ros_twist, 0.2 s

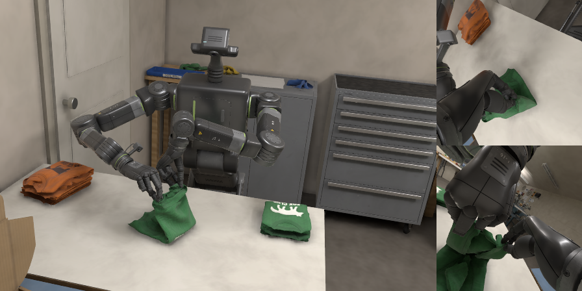R 560 -94 911, 21 50 -84, 41 73 54, 0, tips 13 38 125, 26 47 124, 7 52 126, -10 43 56, -22 42 51. L 456 -51 912, 16 37 -91, 28 87 40, 0, tips 13 -37 125, 25 -47 125, 6 -51 125, -10 -43 56, -22 -42 51. Base. Camera 1758 217 1590, -92 -10 -37, -13 99 7

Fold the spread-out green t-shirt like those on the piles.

right_twist: {linear: {x: -0.038, y: -0.095, z: -0.056}, angular: {x: 0.23, y: -0.12, z: -0.01}}
right_gripper: {position: 0.000}
right_thumb: {thumb_x: 0.000, thumb_y: 0.000, thumb_z: 0.000}
right_index: {index_x: 0.000, index_y: 0.000, index_z: 0.000}
right_middle: {middle_x: 0.000, middle_y: 0.000, middle_z: 0.000}
right_ring: {ring_x: 0.000, ring_y: 0.000, ring_z: 0.000}
right_little: {little_x: 0.000, little_y: 0.000, little_z: 0.000}
left_twist: {linear: {x: -0.036, y: -0.098, z: -0.053}, angular: {x: 0.16, y: -0.06, z: 0.00}}
left_gripper: {position: 0.000}
left_thumb: {thumb_x: 0.000, thumb_y: 0.000, thumb_z: 0.000}
left_index: {index_x: 0.000, index_y: 0.000, index_z: 0.000}
left_middle: {middle_x: 0.000, middle_y: 0.000, middle_z: 0.000}
left_ring: {ring_x: 0.000, ring_y: 0.000, ring_z: 0.000}
left_little: {little_x: 0.000, little_y: 0.000, little_z: 0.000}
cmd_vel: {linear: {x: 0.000, y: 0.000}, angular: {z: 0.00}}
